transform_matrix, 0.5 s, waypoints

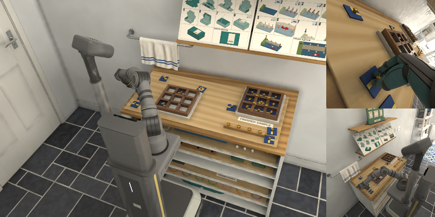R 434 294 30, 0 0 -100, 38 -93 0, 6, tips 12 29 105, 18 47 106, 3 48 105. Base. Camera -837 -626 1341, 63 38 -68, 43 -90 -11
matrix: 0.927 0.376 -0.003 0.434 0.376 -0.927 0.003 0.294 -0.002 -0.004 -1.000 0.030; gripper: 0.006; thumb: 0.012 0.029 0.105; index: 0.018 0.047 0.106; middle: 0.003 0.048 0.105
base: 0.000 0.000 0.000

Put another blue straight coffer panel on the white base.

matrix: 0.932 0.360 -0.030 0.426 0.359 -0.933 -0.030 0.242 -0.039 0.017 -0.999 0.084; gripper: 0.000; thumb: 0.013 0.035 0.103; index: 0.017 0.042 0.104
